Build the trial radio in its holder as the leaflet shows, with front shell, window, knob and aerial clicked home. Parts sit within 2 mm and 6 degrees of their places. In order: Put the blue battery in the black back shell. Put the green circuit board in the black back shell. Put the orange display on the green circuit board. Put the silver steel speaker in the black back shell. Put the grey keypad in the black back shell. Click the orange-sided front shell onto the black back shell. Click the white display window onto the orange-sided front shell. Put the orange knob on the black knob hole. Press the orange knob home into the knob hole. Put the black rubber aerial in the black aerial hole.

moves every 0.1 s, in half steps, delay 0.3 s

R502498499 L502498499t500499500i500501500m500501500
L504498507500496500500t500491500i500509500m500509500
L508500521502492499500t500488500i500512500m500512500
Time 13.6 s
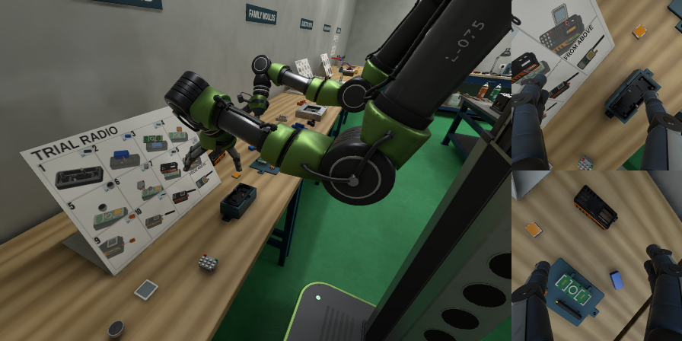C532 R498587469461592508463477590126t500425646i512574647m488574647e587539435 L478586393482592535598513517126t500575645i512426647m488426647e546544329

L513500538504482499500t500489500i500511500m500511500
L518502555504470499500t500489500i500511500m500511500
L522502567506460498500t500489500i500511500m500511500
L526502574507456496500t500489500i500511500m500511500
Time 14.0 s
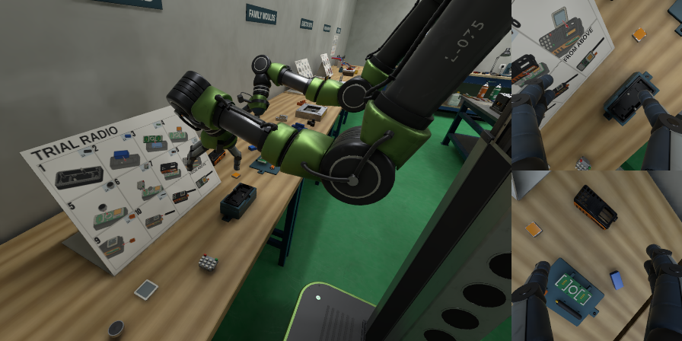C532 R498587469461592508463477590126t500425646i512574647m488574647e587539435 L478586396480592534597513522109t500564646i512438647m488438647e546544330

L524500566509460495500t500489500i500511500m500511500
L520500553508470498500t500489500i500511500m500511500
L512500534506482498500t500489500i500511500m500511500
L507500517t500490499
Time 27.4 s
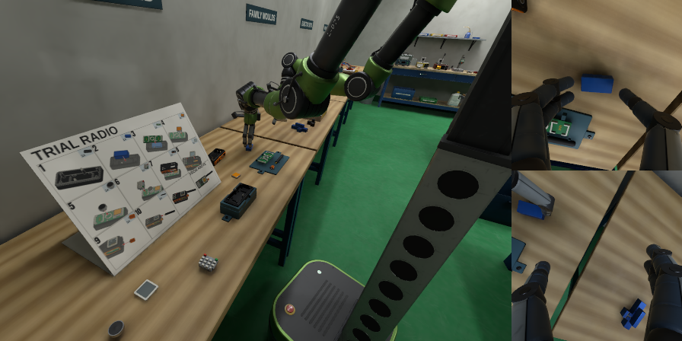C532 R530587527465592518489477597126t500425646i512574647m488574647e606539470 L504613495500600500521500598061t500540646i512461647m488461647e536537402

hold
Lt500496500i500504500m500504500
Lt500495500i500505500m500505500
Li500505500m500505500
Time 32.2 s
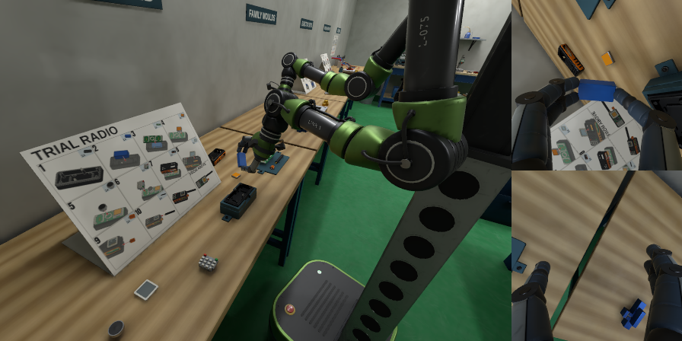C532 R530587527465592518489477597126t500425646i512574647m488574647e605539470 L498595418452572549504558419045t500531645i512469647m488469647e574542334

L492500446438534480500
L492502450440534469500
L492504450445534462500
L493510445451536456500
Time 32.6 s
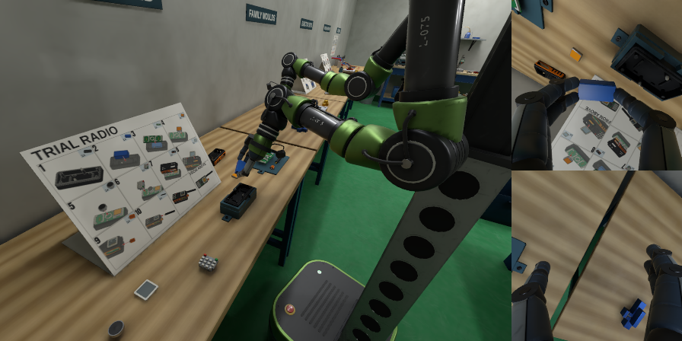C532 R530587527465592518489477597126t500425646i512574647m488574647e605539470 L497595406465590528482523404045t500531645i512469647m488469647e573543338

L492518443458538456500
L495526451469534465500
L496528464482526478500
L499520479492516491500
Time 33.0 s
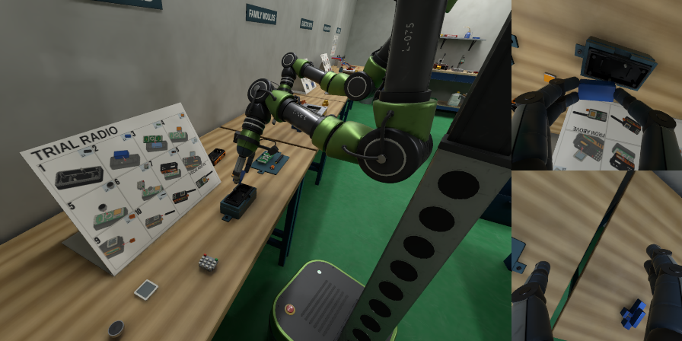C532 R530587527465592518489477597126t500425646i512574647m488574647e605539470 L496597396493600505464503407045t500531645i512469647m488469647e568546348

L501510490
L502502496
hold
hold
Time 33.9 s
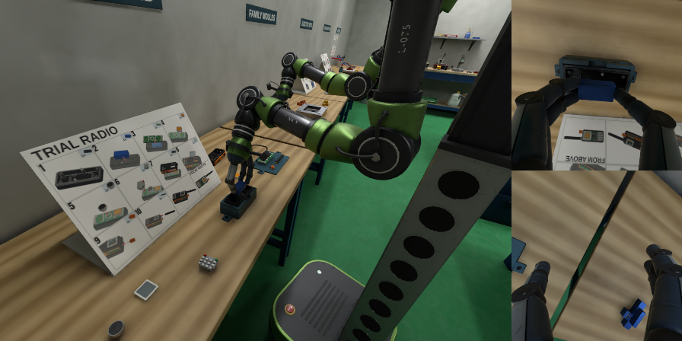C532 R530587527465592518489477597126t500425646i512574647m488574647e605539470 L496601393500600501455501411045t500531645i512469647m488469647e568546350

L501516497507500493500
L500514500499502491500
L500510500497502492500
L500508500
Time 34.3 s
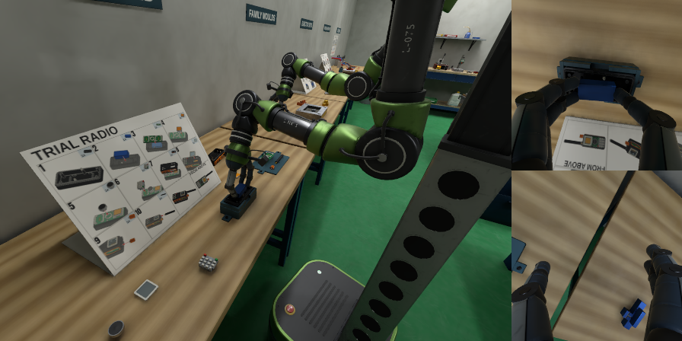C532 R530587527465592518489477597126t500425646i512574647m488574647e605539470 L497604393505600508456510411045t500531645i512469647m488469647e569546350

L502506499
L502504499
L501504497503500505500
L502504496505498508500
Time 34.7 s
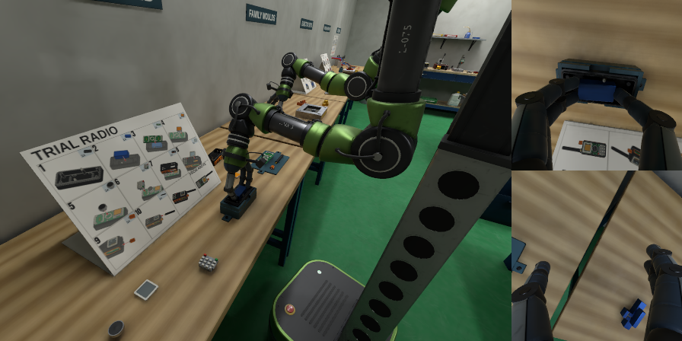C532 R530587527465592518489477597126t500425646i512574647m488574647e605539470 L496606393509599507455510411045t500531645i512469647m488469647e568546351

hold
L503500498
hold
hold
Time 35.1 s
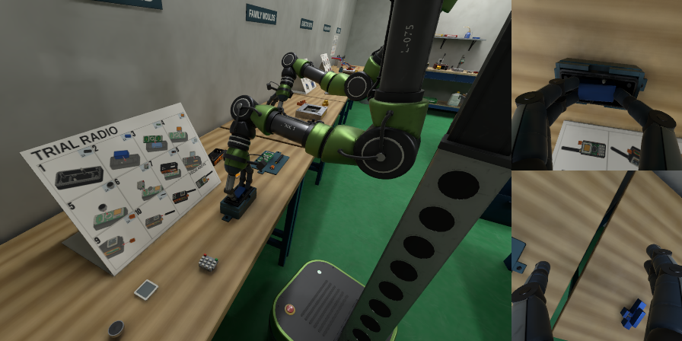C532 R530587527465592518489477597126t500425646i512574647m488574647e605539470 L497607393505599509456511411045t500531645i512469647m488469647e570546350

hold
Lt500492498i500507498m500507498
Lt500497500i500503500m500503500
Lt500501500i500499500m500499500
Lt500502500i500498500m500498500
Lt500502500i500497500m500497500
Li500498500m500498500
Lt500503500i500498500m500498500
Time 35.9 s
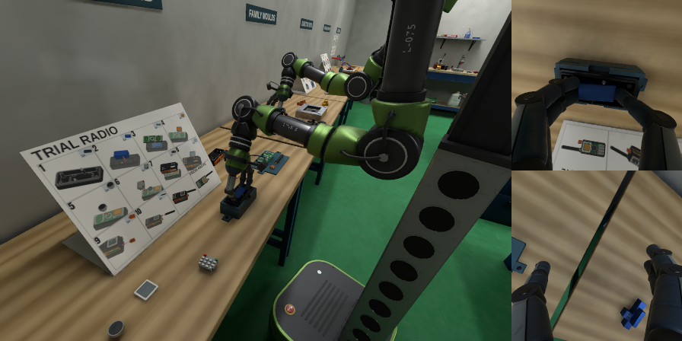C532 R530587527465592518489477597126t500425646i512574647m488574647e605539470 L497607393505599510456511411048t500533646i512468647m488468647e570546350

L502498499m500498500
L502494499
L502490499i500499500
L502490499
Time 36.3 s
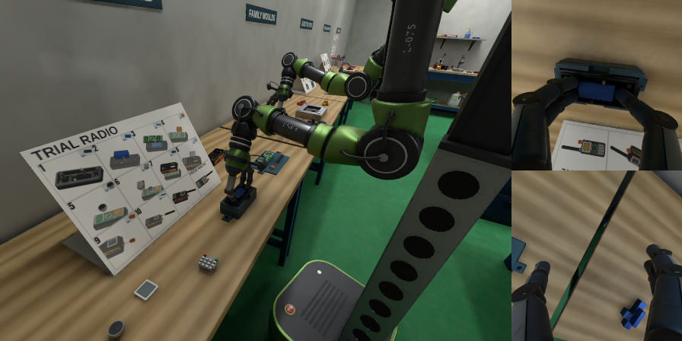C532 R530587527465592518489477597126t500425646i512574647m488574647e605539470 L497607393505599510456511411053t500536646i512466647m488466647e570546350

L502492499
hold
hold
hold
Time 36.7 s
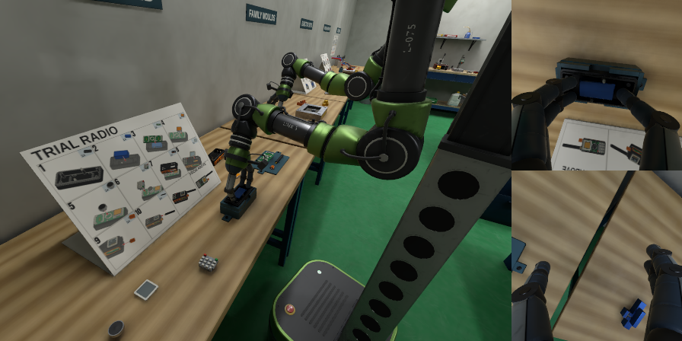C532 R530587527465592518489477597126t500425646i512574647m488574647e605539470 L497606393505599510456511411055t500536646i512465647m488465647e570546350

L502484499
L501470502501502502500t500499500i500501500m500501500
L509456518503510508500
L519452540504520517500
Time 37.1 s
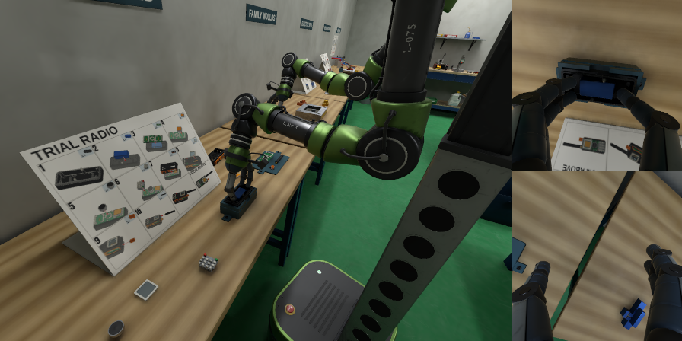C532 R530587527465592518489477597126t500425646i512574647m488574647e605539470 L497605393505599510456511411055t500536646i512465647m488465647e570546350

L530460566509530530500
L535474582515540543500
L541488590521546548500
L540494593523552547500
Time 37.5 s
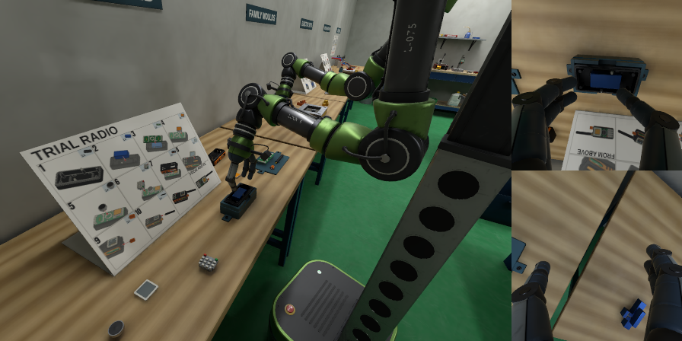C532 R530587527465592518489477597126t500425646i512574647m488574647e605539470 L499598399497599511446508416053t500536646i512466647m488465647e571545346

L539498596519558540500
L540500600512566530500
L540502605503570524500
L540500607497572518500
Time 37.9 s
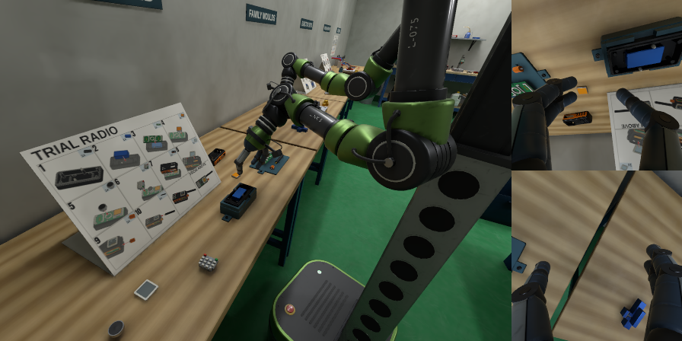C532 R530587527465592518489477597126t500425646i512574647m488574647e605539470 L504596415476594526423498436053t500536646i512466647m488465647e568543334

L539500610492574517500
L539500610487574513500
L539502606478570507500
L537504602468564499500
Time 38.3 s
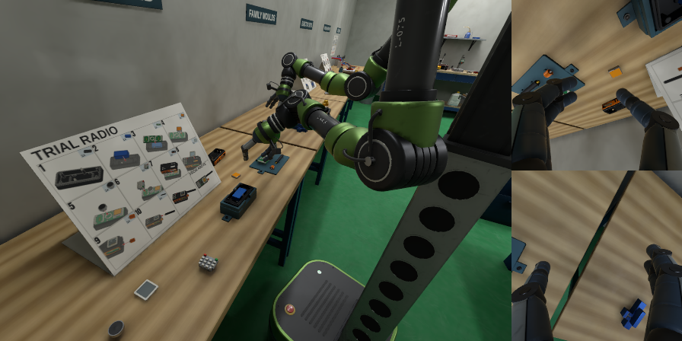C532 R530587527465592518489477597126t500425646i512574647m488574647e605539470 L511596434477591535405487473053t500536646i512466647m488465647e562544335

L533508600460558492500
L531514597453554490500
L528524589455548488500
L526536578459542488500
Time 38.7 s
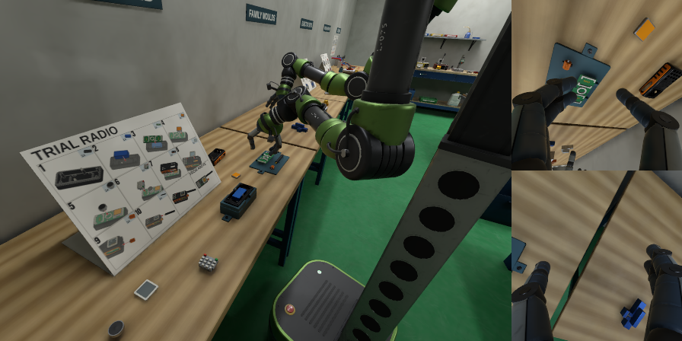C532 R530587527465592518489477597126t500425646i512574647m488574647e605539470 L517597452489596526402485514053t500536646i512466647m488465647e557547350

L520540554471530492500
L512536530483520496500
L506524510
hold
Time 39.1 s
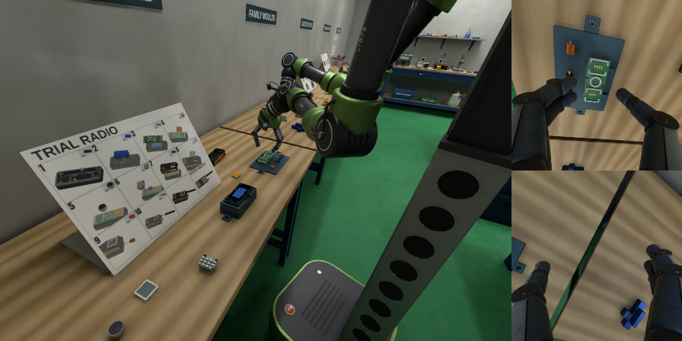C532 R530587527465592518489477597126t500425646i512574647m488574647e606539470 L522604466499600501409499542053t500536646i512466647m488465647e553547372

L501504497500502500500
hold
hold
hold
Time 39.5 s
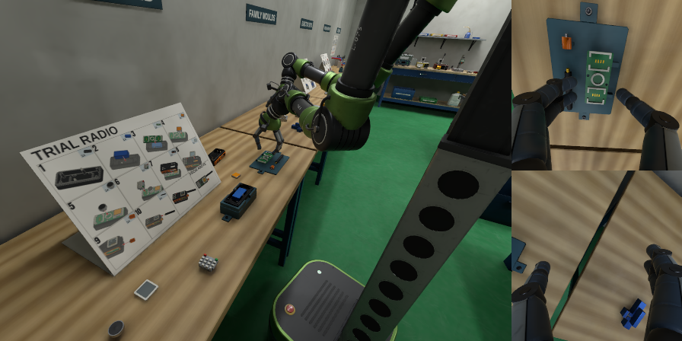C532 R530587527465592518489477597126t500425646i512574647m488574647e606539470 L522606467500600500411500545053t500536646i512466647m488465647e553547374

L501508497
L499520498
L499536498502500499500
L499544498
L499540498
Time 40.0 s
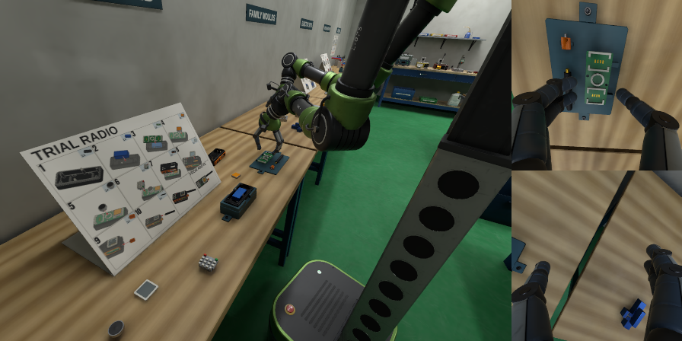C532 R530587527465592518489477597126t500425646i512574647m488574647e606539470 L522608467500600499411500545053t500536646i512466647m488465647e553547374

L500530500
L502518499
hold
hold
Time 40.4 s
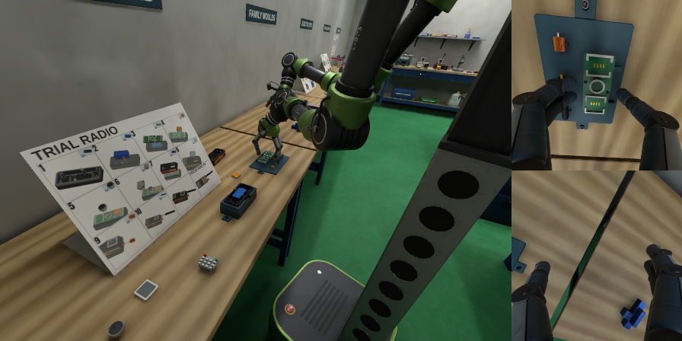C532 R530587527465592518489477597126t500425646i512574647m488574647e606539470 L522615467500600500411500545053t500536646i512466647m488465647e553547375

Lt500496500i500504500m500504500
Lt500495500i500505500m500505500
Lt500495500m500505500
Lt500495500i500505500m500505500
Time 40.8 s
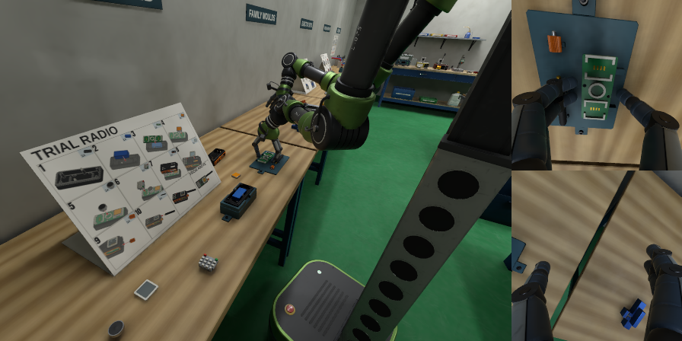C532 R530587527465592518489477597126t500425646i512574647m488574647e606539470 L522616467500600500411500545053t500536646i512466647m488466647e553547375

Lt500495500i500505500m500505500
Lt500495500i500505500m500505500
Lt500495500i500505500m500505500
Lt500497499i500501499m500501499
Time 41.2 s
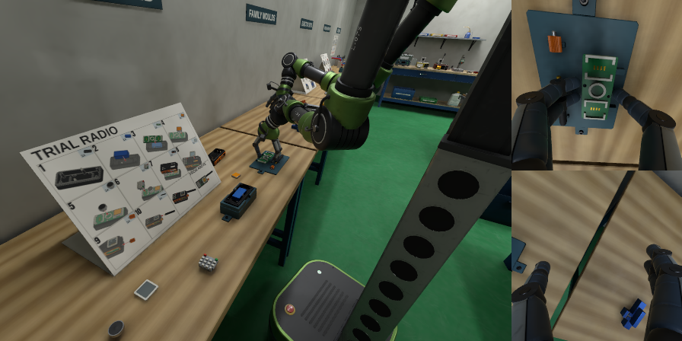C532 R530587527465592518489477597126t500425646i512574647m488574647e606539470 L522616467500600500411500545040t500529646i512472647m488472647e553547375

Lt500493498i500504499m500504499
Lt500489497i500507498m500507498
Lt500489497i500509498m500509498
hold
hold
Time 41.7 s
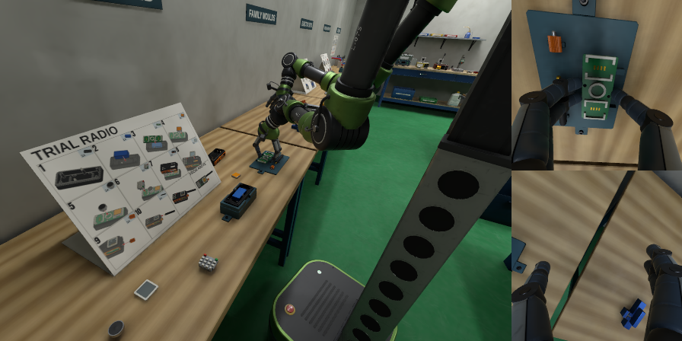C532 R530587527465592518489477597126t500425646i512574647m488574647e606539470 L522616467500600500411500545037t500527645i512473646m488473647e553547375

L499486498i500509498m500509498
L499468498503500501500
L499446498512500504500
L500432496524498508500
L496424493536500512500
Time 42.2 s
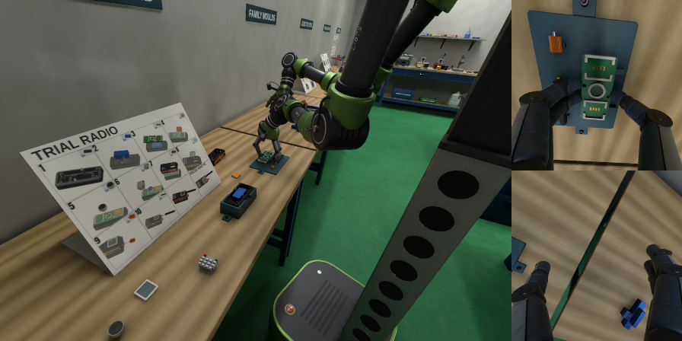C532 R530587527465592518489477597126t500425646i512574647m488574647e606539470 L522614467500600501411500545036t500527645i512473646m488473646e553547374

L493420493543500515500
L490416492545500514500
L490414495542500514500
L491426496533500510500
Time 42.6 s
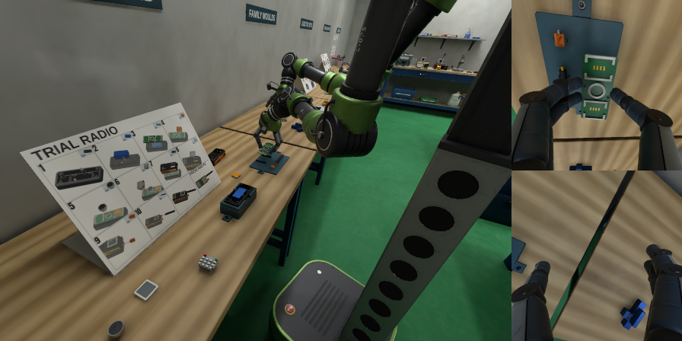C532 R530587527465592518489477597126t500425646i512574647m488574647e606539470 L521602467494598518411486543036t500527645i512473646m488473646e555548364

L493444497521500508500
L496468498512500504500
hold
hold
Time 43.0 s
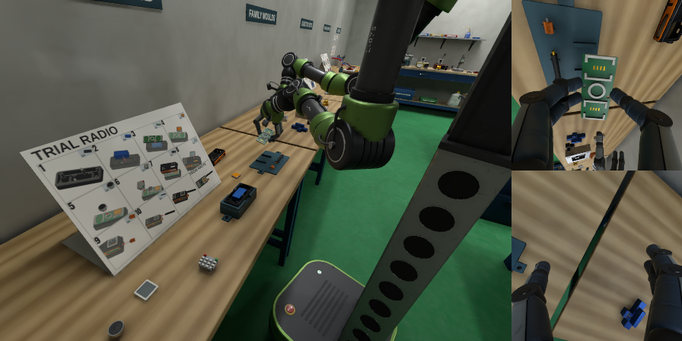C532 R530587527465592518489477597126t500425646i512574647m488574647e605539470 L519588467487591539413471539036t500527645i512473646m488473646e557547354

hold
hold
B497505500
B492514500
B485525500
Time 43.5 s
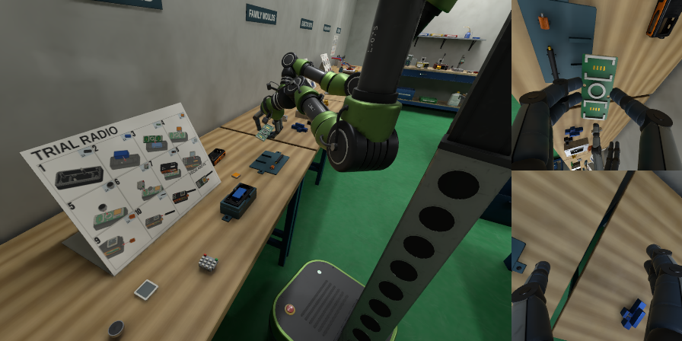C532 R530587527465592518489477597126t500425646i512574647m488574647e605539470 L519587467487591540413470538036t500527645i512473646m488473646e557547353

B480535500
B475543500
B472550499
B469554499
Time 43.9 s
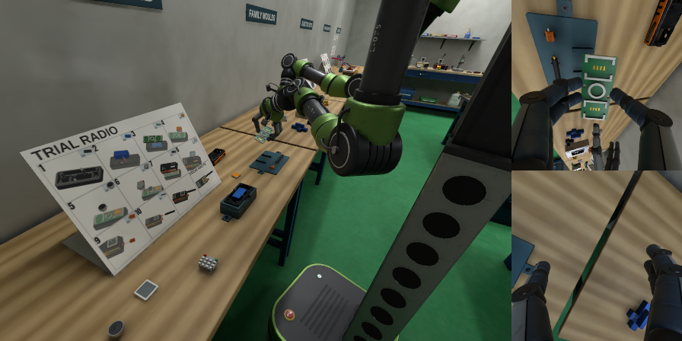C532 R527587514465592518489477597126t500425646i512574647m488574647e603539459 L516587454486591540413470539036t500527645i512473646m488473646e554547342

B468556500
B467557500
B468556499
B470553499
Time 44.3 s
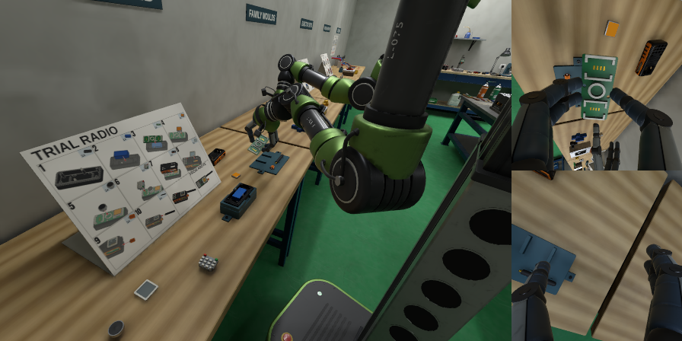C532 R520587487465592518489477597126t500425646i512574647m488574647e597539434 L509587428487591540413470538036t500527645i512473646m488473646e548547317

B473547500
B476540500
B481532500
B487523500
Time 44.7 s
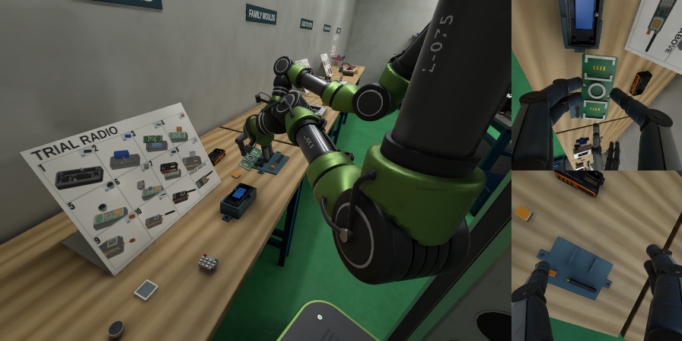C532 R515586465465592518489477597126t500425646i512574647m488574647e590539408 L503587405487591540413470539036t500527645i512473646m488473646e541547292

B493513500
hold
hold
hold
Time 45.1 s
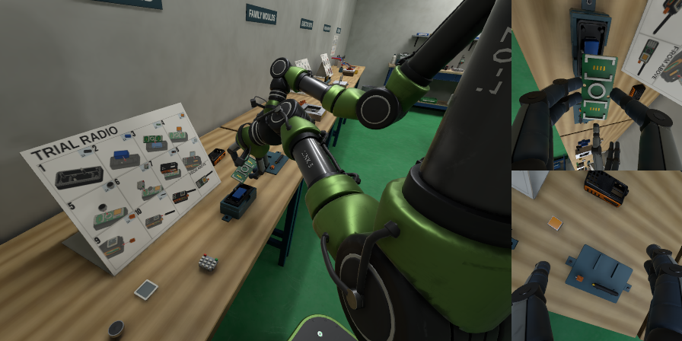C532 R512586453465592519489476597126t500425646i512574647m488574647e587539397 L500587393487591540413470539036t500527645i512473646m488473646e538547280

hold
hold
hold
hold
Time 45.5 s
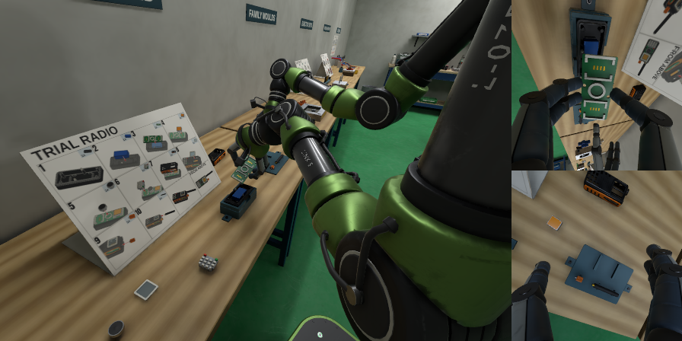C532 R512587454465592518489477597126t500425646i512574647m488574647e587539397 L501587395487591540413470539036t500527645i512473646m488473646e538547280

hold
hold
hold
hold
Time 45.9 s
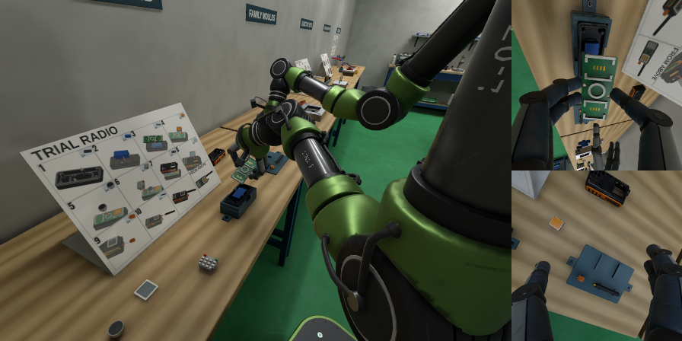C532 R512587453465592518489477597126t500425646i512574647m488574647e587539396 L501587394487591540413470539036t500527645i512473646m488473646e538547280

hold
L499512498493500497500
L496526500484500494500
L490538504470500491500
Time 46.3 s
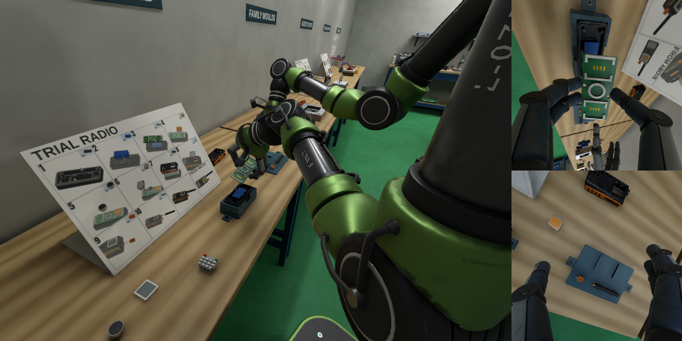C532 R512587454465592518489477597126t500425646i512574647m488574647e587539396 L501587394487591540413470539036t500527645i512473646m488473646e538547280

L489544505461500487500
L489548505455500486500
L490548504455498486500
L490544504461498487500
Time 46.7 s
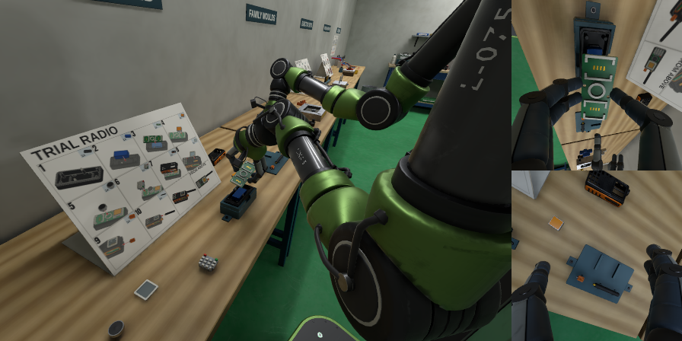C532 R512587454465592518489477597126t500425646i512574647m488574647e587539396 L499594394492597523411483543036t500527645i512473646m488473646e537548287

L492536503470500491500
L494524499482500495500
hold
L501502497
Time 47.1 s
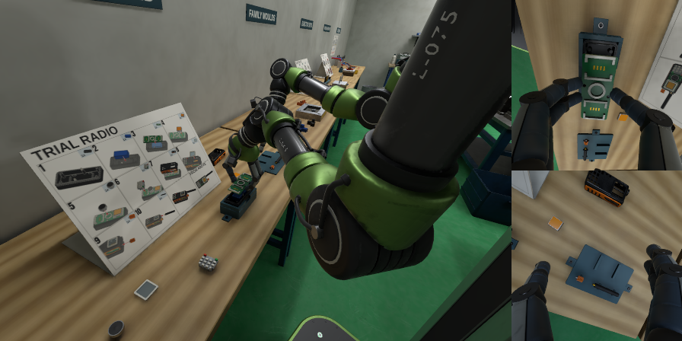C532 R512587454465592518489477597126t500425646i512574647m488574647e587539396 L498601395499600503410498544036t500527645i512473646m488473646e534547301

hold
hold
L498506494501500497500
L495512489
L495518489
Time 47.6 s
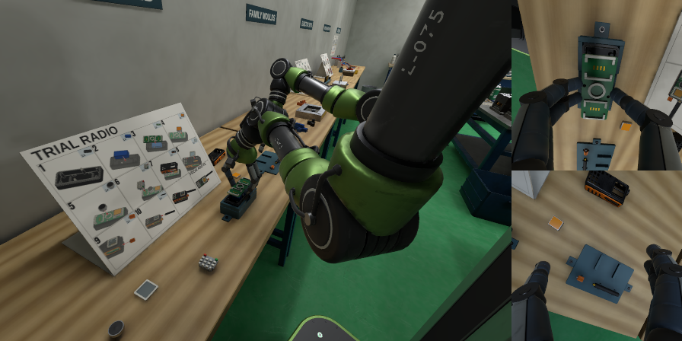C532 R512587454465592518489477597126t500425646i512574647m488574647e587539396 L497603394500600500410500544036t500527645i512473646m488473646e533547303

L497518492
hold
hold
hold
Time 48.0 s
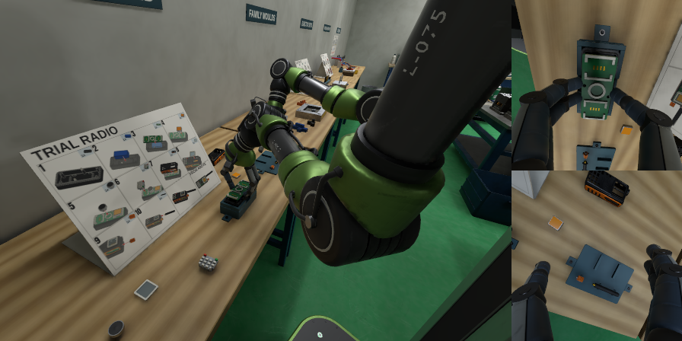C532 R512587454465592518489477597126t500425646i512574647m488574647e587539396 L497606393501600500410501544036t500527645i512473646m488473646e533547302

hold
Lt500495499i500505499m500505499
Lt500499500i500501500m500501500
Lt500502500i500498500m500498500
Lt500503500i500497500m500497500
Lt500503500i500496500m500496500
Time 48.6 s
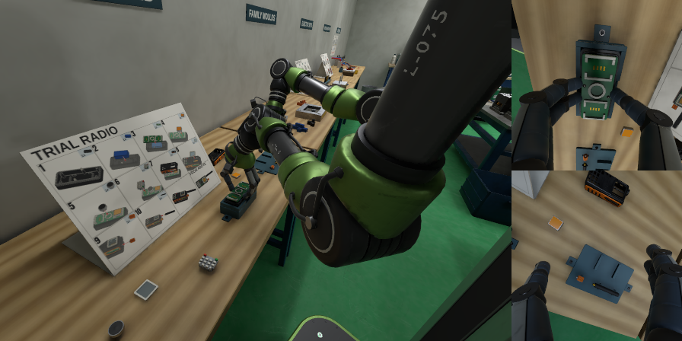C532 R512587454465592518489477597126t500425646i512574647m488574647e587539396 L497606393501600500410501544038t500528645i512473647m488473647e533547301

hold
Lt500502500
Lt500502500
hold
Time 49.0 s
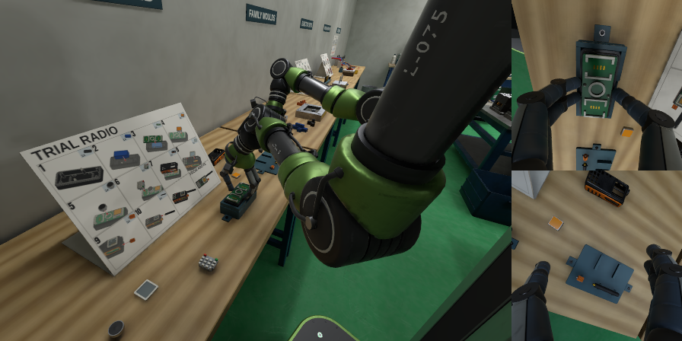C532 R512587454465592518489477597126t500425646i512574647m488574647e587539396 L497606393501600500410501544046t500532645i512469647m488469647e533547301

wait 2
R514498500500504500500 L500486500
R532496501500512500500 L499470503t500496500i500504500m500504500
R559494503499526503500 L499456520507502503500t500497500i500502500m500502500
R583494504500540504500 L496450543515504505500t500494499i500505499m500505499
R601494506501554509500 L497458566525504510500t500499500i500501500m500501500
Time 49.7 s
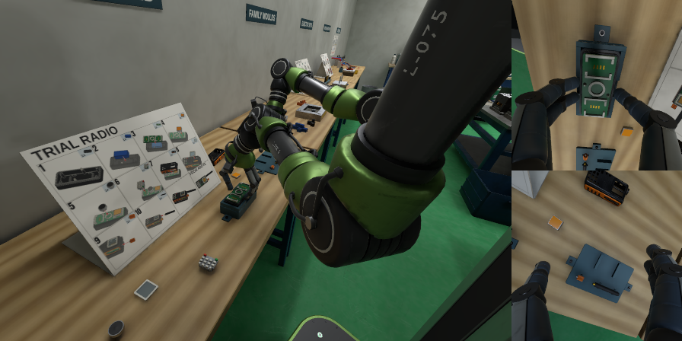C532 R514587454465592519491477597126t500425646i512574647m488574647e589540396 L496604393501600500410501544045t500532645i512469647m488469647e533547302

R611494507499566510500 L493472583535506513500t500495499i500504499m500504499
R611492507496572512500 L493488600533506515500t500500501i500501500m500501500
R609492507490574514500 L488496615525508510500t500497500i500502500m500503500
R605492509486574516500 L487506620501508502500t500502501i500500501m500500501
